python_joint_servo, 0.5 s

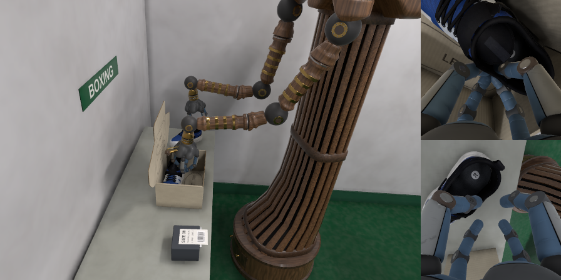R joints -15 6 30 92 -3 -108 -140, 519 -334 932, -18 5 -98, -55 82 15, 51, tips 0 -35 179, 35 0 179, 0 35 179, -36 0 179. L joints -44 20 37 69 -9 -81 168, 653 40 873, 7 -5 -100, 93 -37 8, 9, tips 0 20 178, 12 0 177, 0 -9 175, -9 3 176. Torso joints 665. Base. Camera 812 1290 1827, -19 -83 -52, -98 19 6
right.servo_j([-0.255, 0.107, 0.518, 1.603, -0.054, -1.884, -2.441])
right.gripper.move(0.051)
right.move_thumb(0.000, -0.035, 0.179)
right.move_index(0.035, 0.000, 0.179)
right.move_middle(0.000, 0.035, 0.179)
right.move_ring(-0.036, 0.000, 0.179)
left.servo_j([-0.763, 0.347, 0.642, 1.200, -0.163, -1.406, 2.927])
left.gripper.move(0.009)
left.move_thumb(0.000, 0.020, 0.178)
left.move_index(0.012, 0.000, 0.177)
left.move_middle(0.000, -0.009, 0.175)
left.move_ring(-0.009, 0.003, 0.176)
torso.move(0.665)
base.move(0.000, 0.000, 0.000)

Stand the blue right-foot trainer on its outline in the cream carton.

right.servo_j([-0.246, 0.102, 0.513, 1.500, -0.050, -1.769, -2.430])
right.gripper.move(0.033)
right.move_thumb(0.000, -0.025, 0.179)
right.move_index(0.026, 0.000, 0.179)
right.move_middle(0.000, 0.026, 0.179)
right.move_ring(-0.025, 0.000, 0.179)
left.servo_j([-0.788, 0.327, 0.638, 1.328, -0.147, -1.513, 2.934])
left.gripper.move(0.038)
left.move_thumb(0.000, 0.029, 0.179)
left.move_index(0.031, 0.000, 0.179)
left.move_middle(0.000, -0.027, 0.179)
left.move_ring(-0.027, 0.000, 0.179)
